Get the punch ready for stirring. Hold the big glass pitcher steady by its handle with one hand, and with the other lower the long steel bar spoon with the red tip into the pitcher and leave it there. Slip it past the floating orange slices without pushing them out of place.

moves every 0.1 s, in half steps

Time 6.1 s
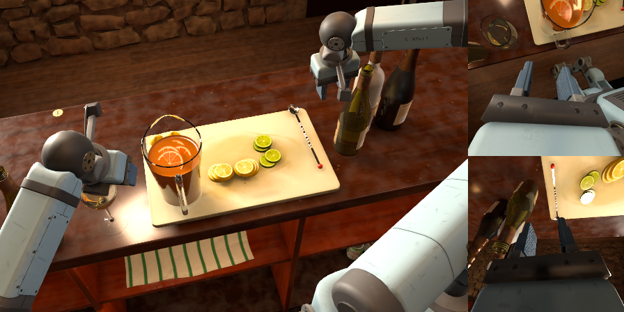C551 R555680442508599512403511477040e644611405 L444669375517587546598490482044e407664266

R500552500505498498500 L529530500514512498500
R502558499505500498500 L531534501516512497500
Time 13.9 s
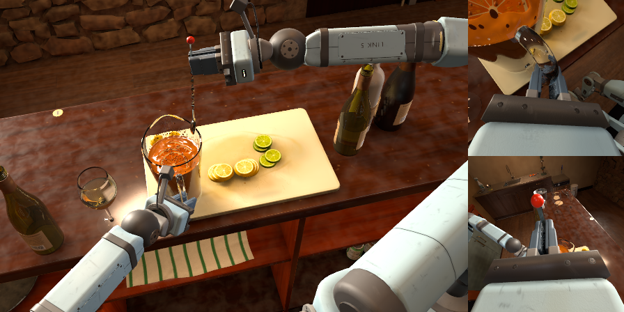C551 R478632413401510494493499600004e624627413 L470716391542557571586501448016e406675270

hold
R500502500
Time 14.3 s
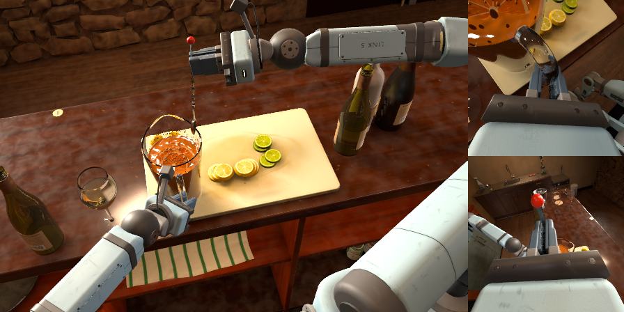C551 R478632413401511493493499600004e624626413 L470716391542557571586501448016e406675270

hold
R498502501
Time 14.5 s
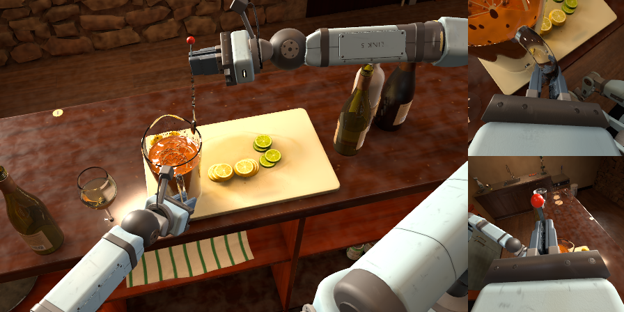C551 R478632413401511493493499600004e624626413 L470716391542557571586501448016e406675270

hold
R498500501
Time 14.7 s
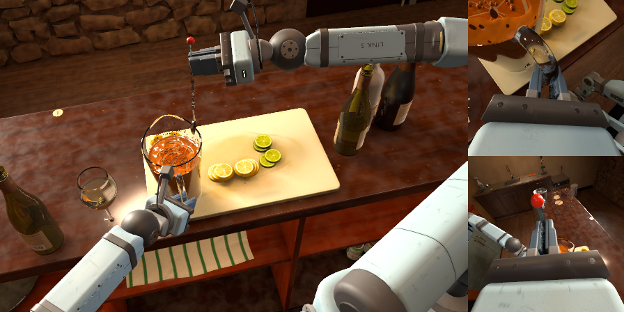C551 R478632413401511493493499600004e624627413 L470716391542557571586501449016e406675270

hold
hold
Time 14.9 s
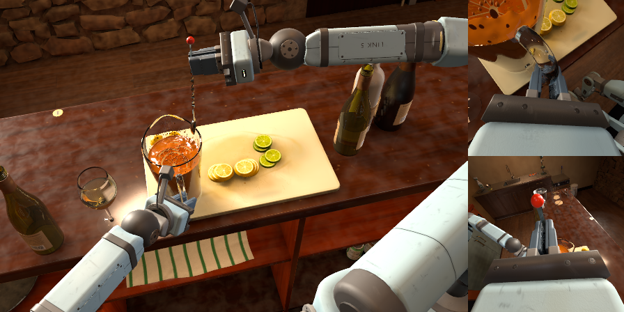C551 R478632413401511493493499600004e624627413 L470716391542557571586501449016e406675270

hold
hold
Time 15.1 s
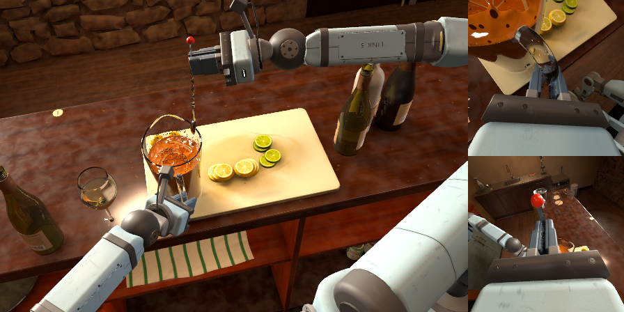C551 R478632413401511493493499600004e624627413 L470716391542557571586501449016e406675270

hold
hold
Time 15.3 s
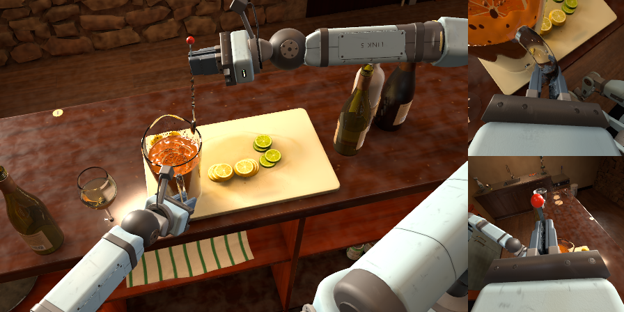C551 R478632413401511493493499600004e624627413 L470716391542557571586501449016e406675270

hold
hold
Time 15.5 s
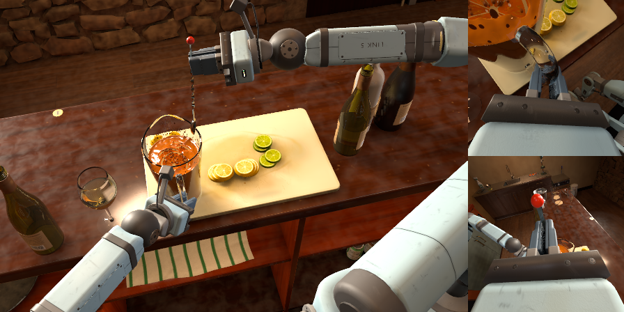C551 R478632413401511493493499600004e624627413 L470716391542557571586501449016e406675270

hold
hold
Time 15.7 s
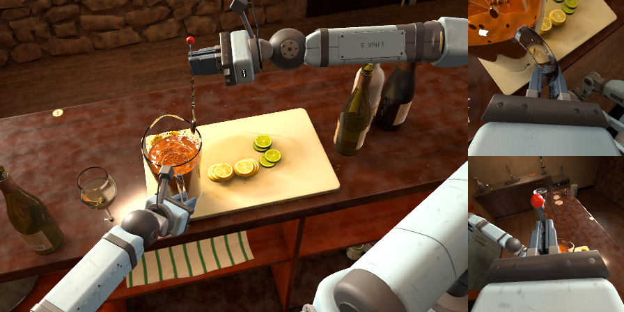C551 R478632413401511493493499600004e624627413 L470716391542557571586501449016e406675270

hold
hold
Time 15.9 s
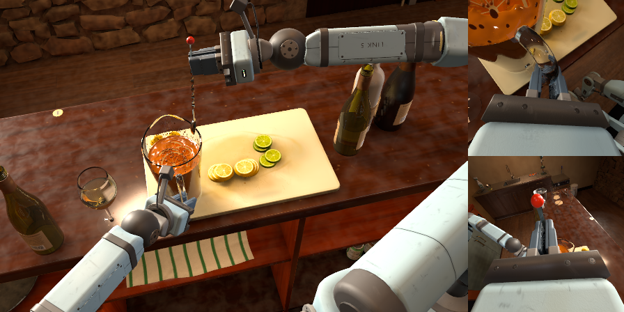C551 R478632413401511493493499600004e624627413 L470716391542557571586501449016e406675270

hold
hold
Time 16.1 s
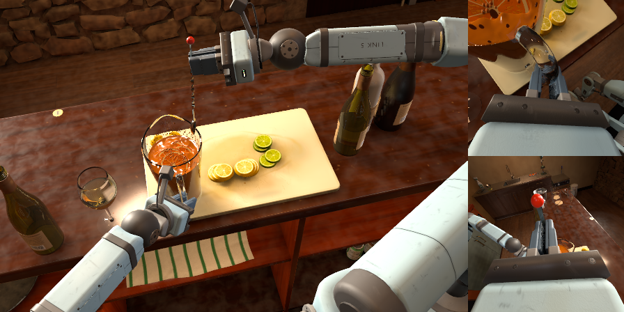C551 R478632413401511493493499600004e624627413 L470716391542557571586501449016e406675270

hold
hold
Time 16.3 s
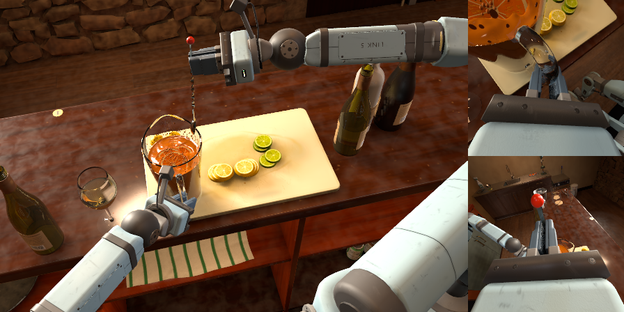C551 R478632413401511493493499600004e624627413 L470716391542557571586501449016e406675270

hold
hold
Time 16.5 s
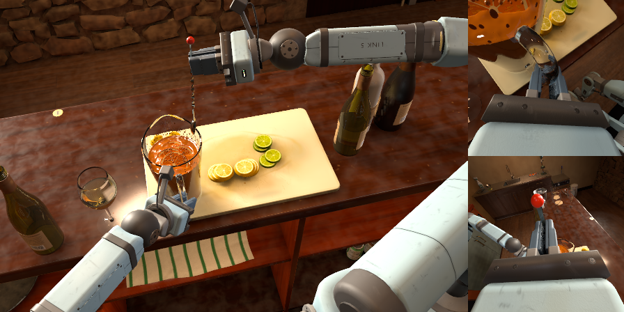C551 R478632413401511493493499600004e624627413 L470716391542557571586501449016e406675270

hold
hold
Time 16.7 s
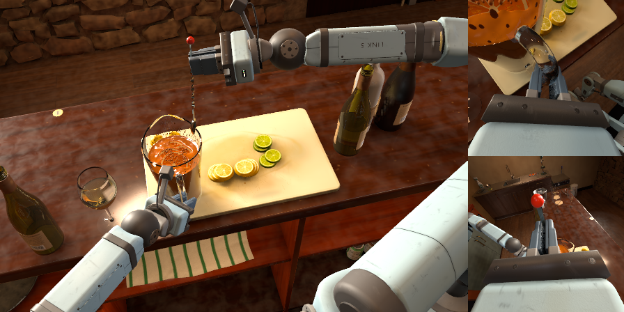C551 R478632413401511493493499600004e624627413 L470716391542557571586501449016e406675270

hold
hold
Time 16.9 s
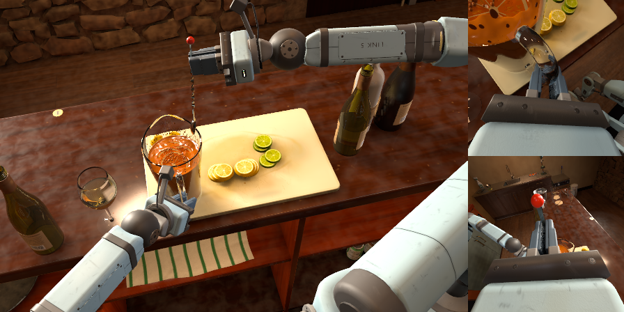C551 R478632413401511493493499600004e624627413 L470716391542557571586501449016e406675270

hold
hold
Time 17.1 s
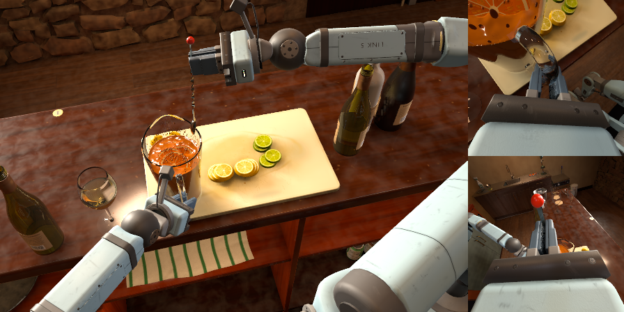C551 R478632413401511493493499600004e624627413 L470716391542557571586501449016e406675270

hold
hold
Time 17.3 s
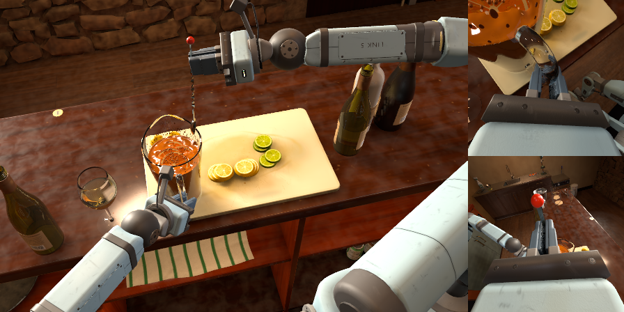C551 R478632413401511493493499600004e624627413 L470716391542557571586501449016e406675270

hold
hold
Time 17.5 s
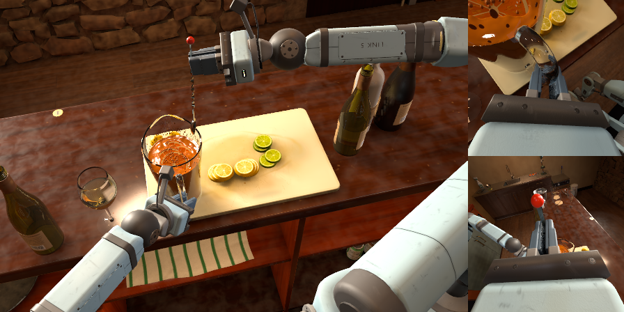C551 R478632413401511493493499600004e624627413 L470716391542557571586501449016e406675270

hold
hold
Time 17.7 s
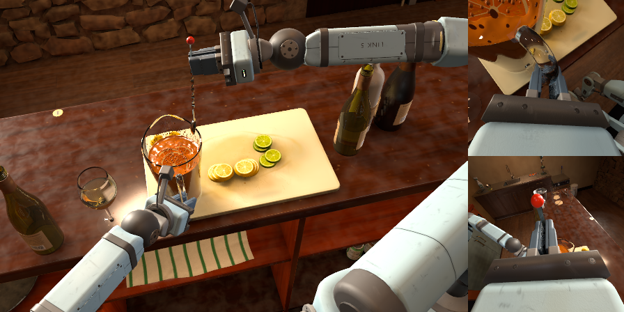C551 R478632413401511493493499600004e624627413 L470716391542557571586501449016e406675270

hold
hold
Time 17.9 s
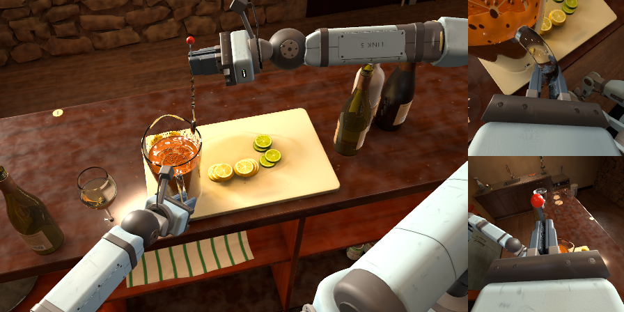C551 R478632413401511493493499600004e624627413 L470716391542557571586501449016e406675270

hold
hold
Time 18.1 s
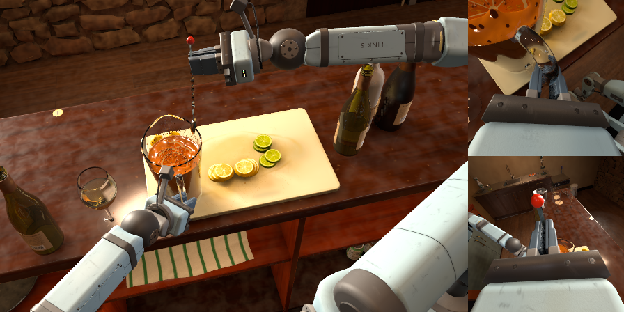C551 R478632413401511493493499600004e624627413 L470716391542557571586501449016e406675270

hold
hold
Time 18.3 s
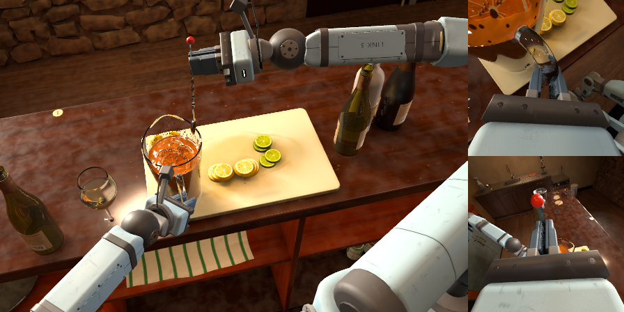C551 R478632413401511493493499600004e624627413 L470716391542557571586501449016e406675270

hold
hold
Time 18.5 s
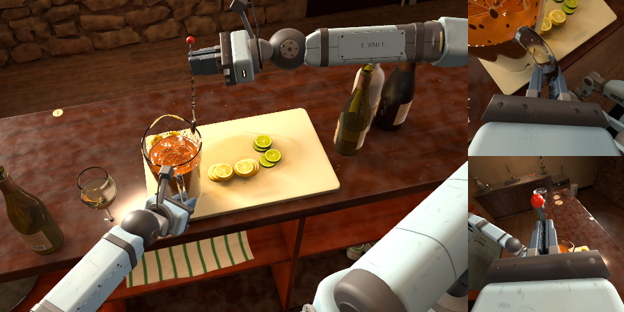C551 R478632413401511493493499600004e624627413 L470716391542557571586501449016e406675270

hold
hold
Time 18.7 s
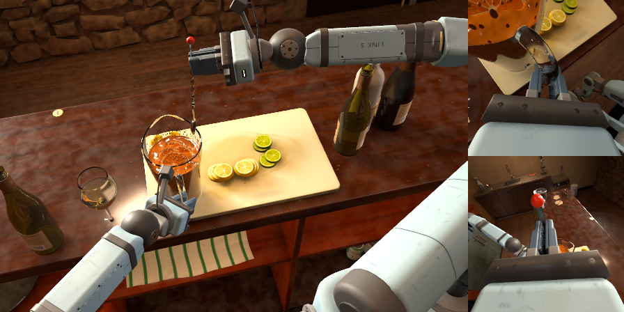C551 R478632413401511493493499600004e624627413 L470716391542557571586501449016e406675270

hold
hold
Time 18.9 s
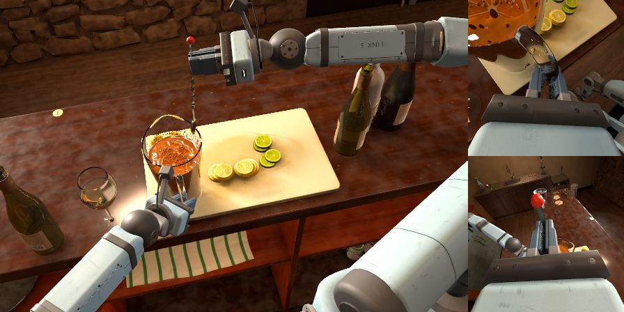C551 R478632413401511493493499600004e624627413 L470716391542557571586501449016e406675270

hold
hold
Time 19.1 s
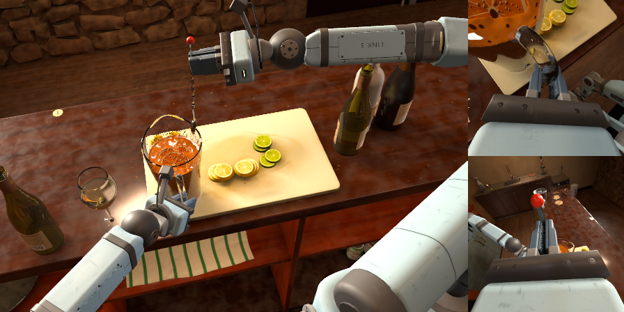C551 R478632413401511493493499600004e624627413 L470716391542557571586501449016e406675270

hold
hold
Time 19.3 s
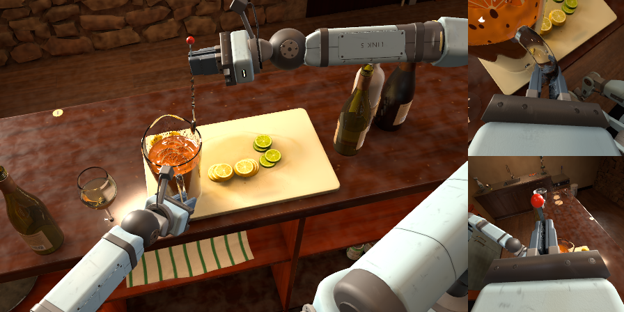C551 R478632413401511493493499600004e624627413 L470716391542557571586501449016e406675270

hold
hold
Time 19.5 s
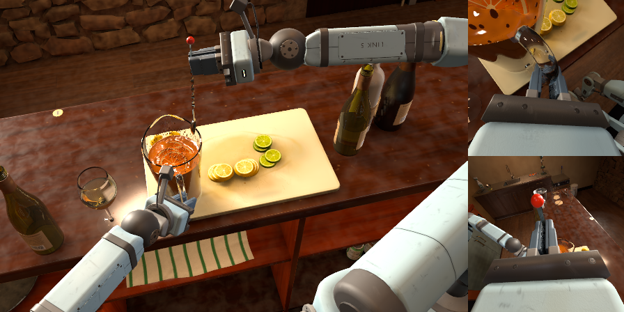C551 R478632413401511493493499600004e624627413 L470716391542557571586501449016e406675270

hold
hold
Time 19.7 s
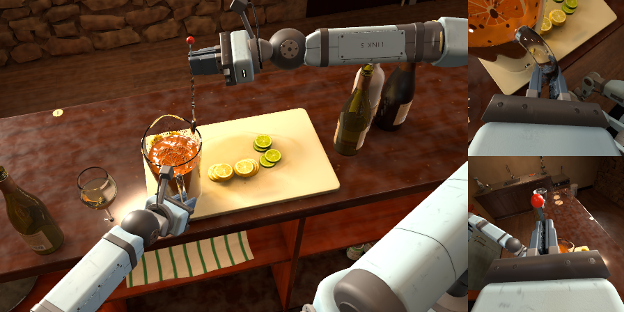C551 R478632413401511493493499600004e624627413 L470716391542557571586501449016e406675270

hold
hold
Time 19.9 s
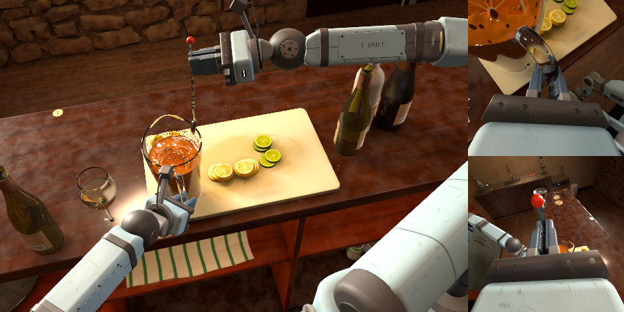C551 R478632413401511493493499600004e624627413 L470716391542557571586501449016e406675270

hold
hold
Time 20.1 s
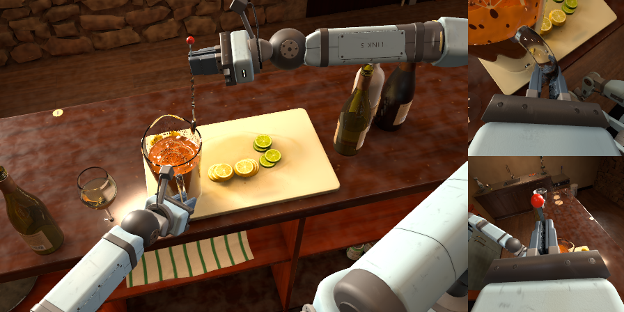C551 R478632413401511493493499600004e624627413 L470716391542557571586501449016e406675270

hold
hold
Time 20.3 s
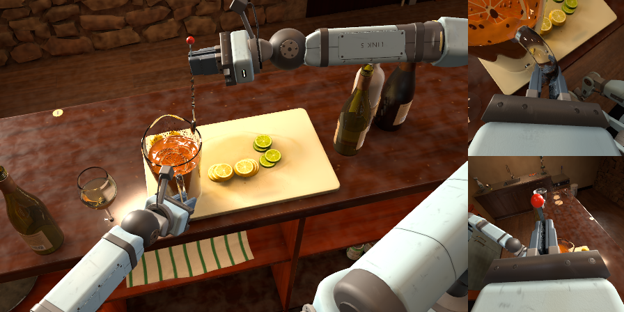C551 R478632413401511493493499600004e624627413 L470716391542557571586501449016e406675270

hold
hold
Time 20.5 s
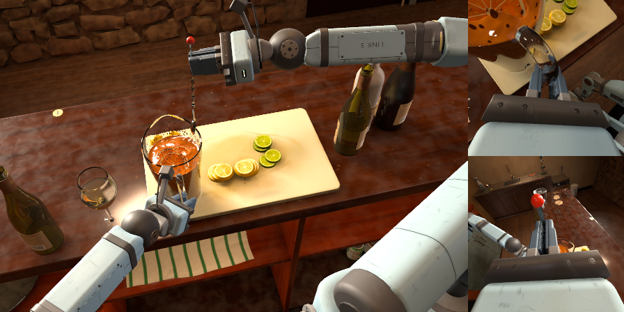C551 R478632413401511493493499600004e624627413 L470716391542557571586501449016e406675270

hold
hold
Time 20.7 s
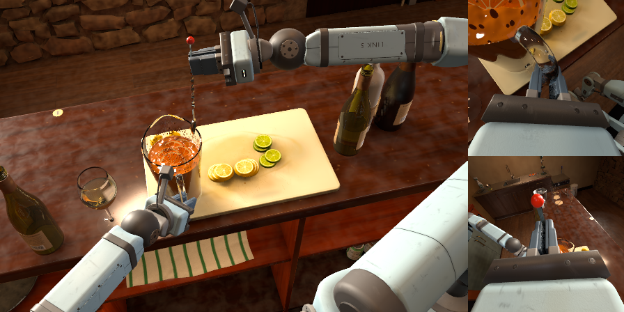C551 R478632413401511493493499600004e624627413 L470716391542557571586501449016e406675270

hold
hold
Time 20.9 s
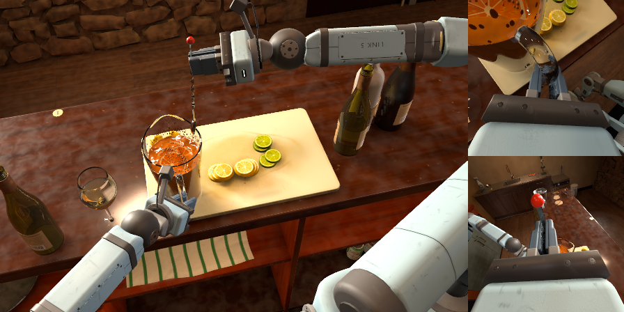C551 R478632413401511493493499600004e624627413 L470716391542557571586501449016e406675270

hold
hold
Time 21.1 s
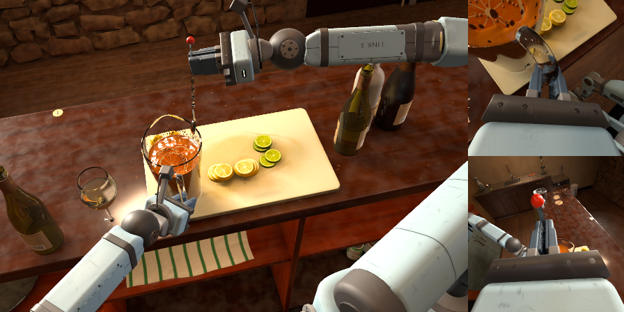C551 R478632413401511493493499600004e624627413 L470716391542557571586501449016e406675270

hold
hold
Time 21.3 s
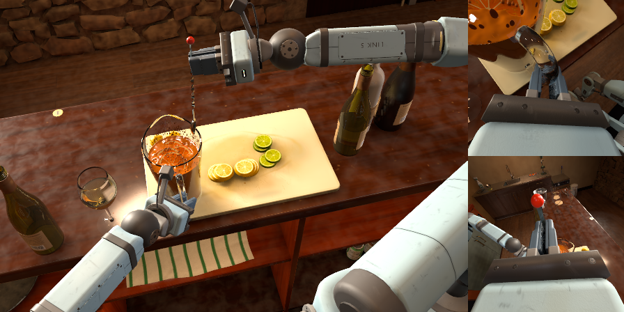C551 R478632413401511493493499600004e624627413 L470716391542557571586501449016e406675270

hold
hold
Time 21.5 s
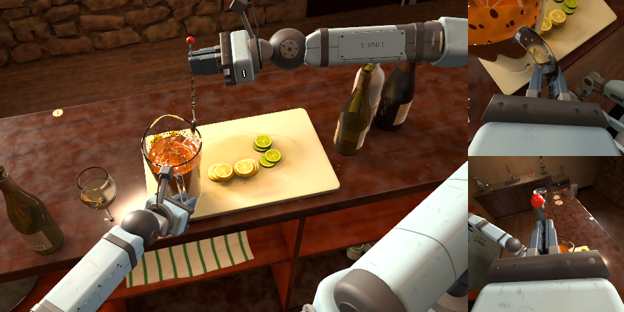C551 R478632413401511493493499600004e624627413 L470716391542557571586501449016e406675270

hold
hold
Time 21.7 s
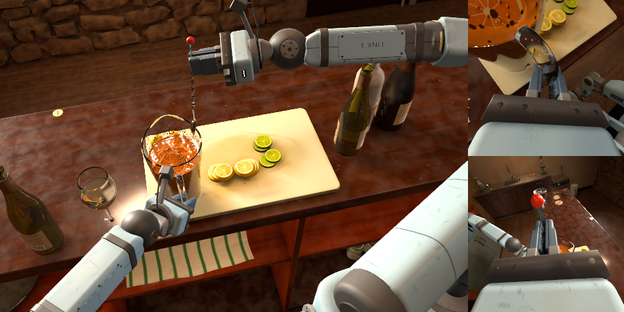C551 R478632413401511493493499600004e624627413 L470716391542557571586501449016e406675270

hold
hold
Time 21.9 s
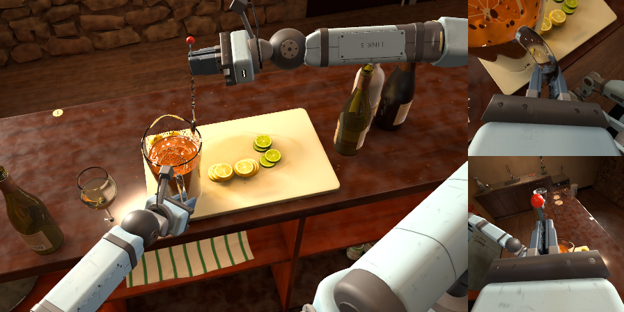C551 R478632413401511493493499600004e624627413 L470716391542557571586501449016e406675270

hold
hold
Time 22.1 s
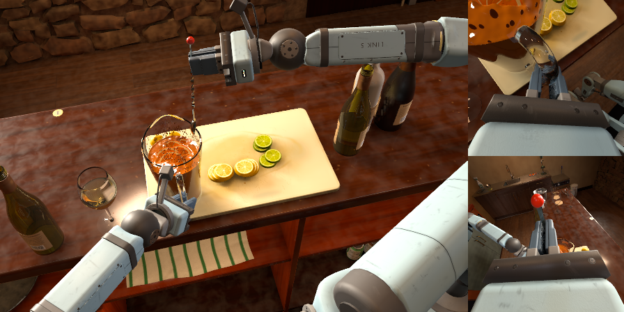C551 R478632413401511493493499600004e624627413 L470716391542557571586501449016e406675270

hold
hold
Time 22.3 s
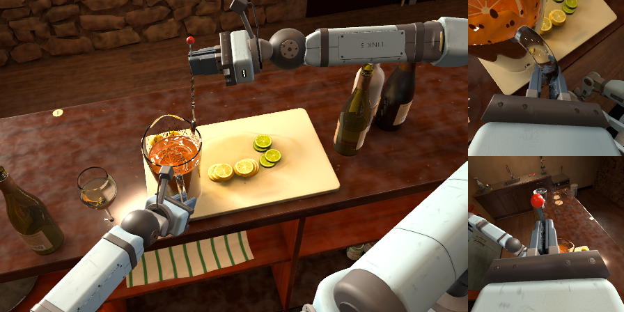C551 R478632413401511493493499600004e624627413 L470716391542557571586501449016e406675270

hold
hold
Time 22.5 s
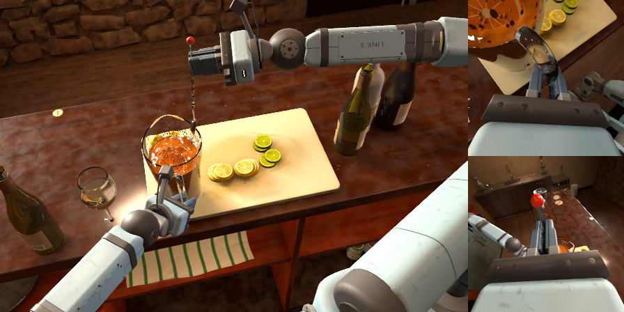C551 R478632413401511493493499600004e624627413 L470716391542557571586501449016e406675270

hold
hold
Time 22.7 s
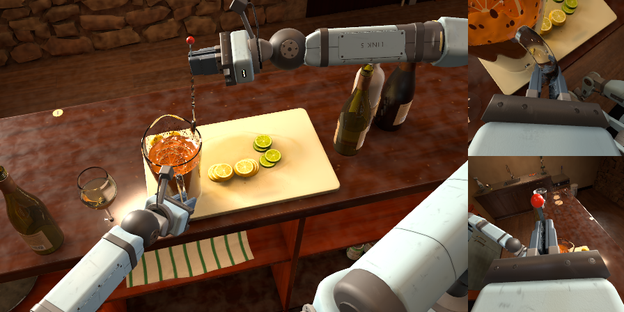C551 R478632413401511493493499600004e624627413 L470716391542557571586501449016e406675270

hold
hold
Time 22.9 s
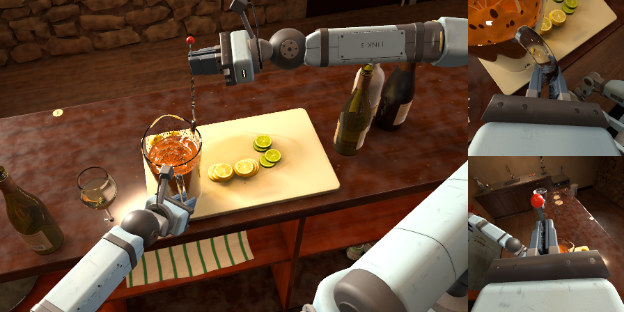C551 R478632413401511493493499600004e624627413 L470716391542557571586501449016e406675270

hold
hold
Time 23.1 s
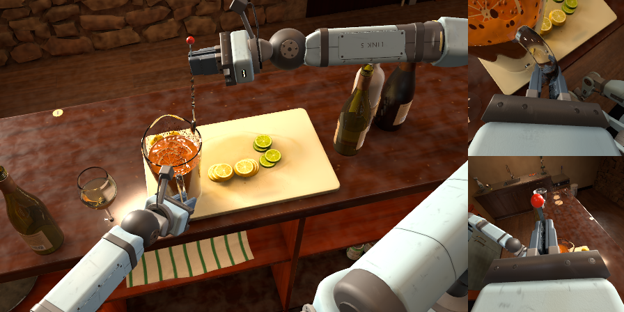C551 R478632413401511493493499600004e624627413 L470716391542557571586501449016e406675270

hold
hold
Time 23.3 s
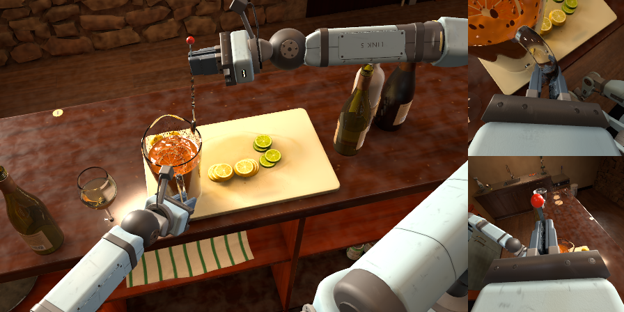C551 R478632413401511493493499600004e624627413 L470716391542557571586501449016e406675270

hold
R497510503500494500500
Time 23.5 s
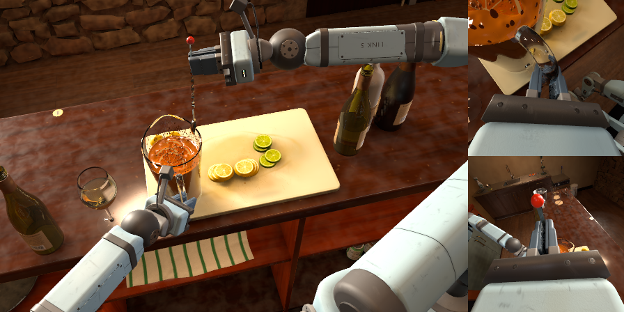C551 R478632413401511493493498600004e624627413 L470716391542557571586501449016e406675270

R497522508500488500500
R499538513498482501500
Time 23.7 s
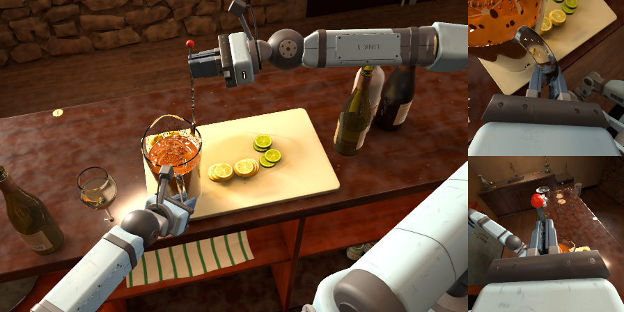C551 R477635413401511489489498599004e623632416 L470716391542557571586501449016e406675270

R501548513500482500500
R503556507500488500500
